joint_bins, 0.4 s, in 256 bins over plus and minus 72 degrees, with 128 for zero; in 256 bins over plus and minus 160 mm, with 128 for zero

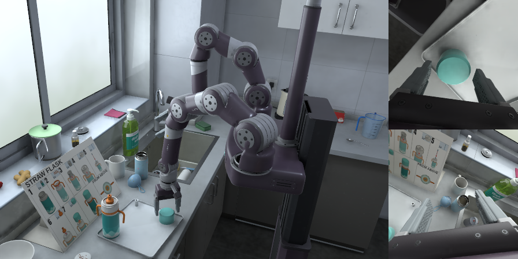R joints 1 25 32 129 2 -57 149, 465 -200 341, 79 -4 -62, 28 -87 41, 81. L joints -32 65 39 67 1 9 -31, 370 -3 56, -1 0 -100, 88 48 -1, 80. Torso joints 946. Base. Camera 104 1162 995, 13 -90 -42, -98 -18 6

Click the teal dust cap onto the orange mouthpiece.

128 128 128 128 128 128 128 221 128 137 126 121 128 128 128 217 128 128 128 128
